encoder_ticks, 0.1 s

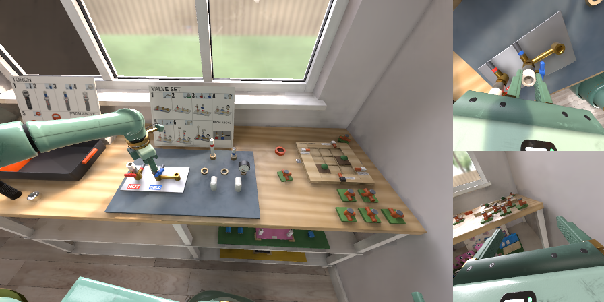R joints -47 62 -20 91 -77 -83 12, 237 -531 30, 98 -20 -7, -20 -98 -3, 110. L joints 85 61 -96 93 109 -88 -158, 484 371 107, 0 0 -100, -61 -79 0, 25. Torso joints 337. Camera 146 14 595, 69 12 -71, 18 -98 0
1512,2752,1823,3080,1176,1103,2181,110,3017,2738,957,3105,3289,1044,250,25,337

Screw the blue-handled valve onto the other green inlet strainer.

1513,2752,1823,3080,1176,1103,2181,110,3016,2737,957,3103,3289,1044,249,35,337
